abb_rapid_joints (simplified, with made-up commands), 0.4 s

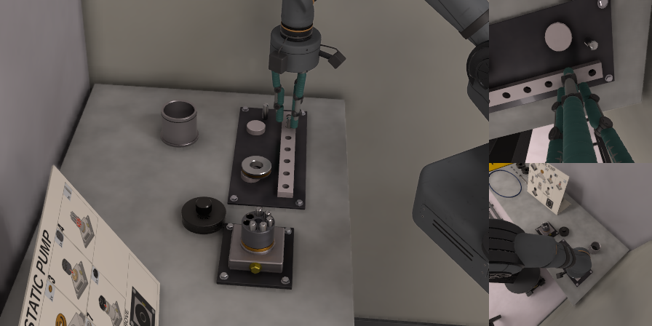R joints 15 -40 49 92 -12 45 -72, 591 127 896, 1 0 -100, 100 -8 1, 26. Torso joints 811. Camera -591 926 1880, 68 -40 -62, -49 -87 3
MoveAbsJ [15.5,-39.8,49.0,92.0,-12.4,45.0,-72.1], v10, fine, tool0;
g_MoveTo 26.5;
Set_torso [811.2];

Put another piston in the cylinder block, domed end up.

MoveAbsJ [15.6,-39.9,49.0,92.2,-12.3,44.7,-72.1], v10, fine, tool0;
g_MoveTo 6.5;
